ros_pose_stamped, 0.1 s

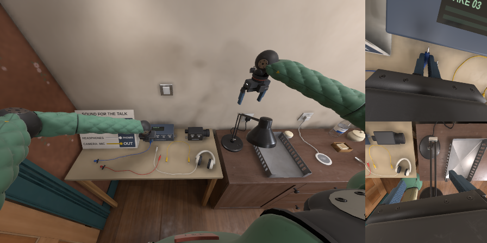R 642 -522 446, 0 0 -100, 0 -100 0, 110. L 807 66 62, 23 -5 -97, -22 -98 0, 11. Base. Camera 146 -27 874, 69 -17 -70, -24 -97 0
right_pose: {position: {x: 0.6417, y: -0.5222, z: 0.4461}, orientation: {x: -1.000, y: 0.000, z: 0.002, w: 0.001}}
right_gripper: {position: 0.1100}
left_pose: {position: {x: 0.8069, y: 0.0660, z: 0.0616}, orientation: {x: 0.986, y: -0.111, z: 0.120, w: 0.012}}
left_gripper: {position: 0.0110}
base: {forward: 0.0000, left: 0.0000, turn_left: 0.000}

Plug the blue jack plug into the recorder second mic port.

right_pose: {position: {x: 0.6411, y: -0.5200, z: 0.4473}, orientation: {x: -1.000, y: 0.000, z: 0.002, w: 0.001}}
left_pose: {position: {x: 0.8094, y: 0.0663, z: 0.0622}, orientation: {x: 0.986, y: -0.112, z: 0.122, w: 0.013}}
left_gripper: {position: 0.0000}
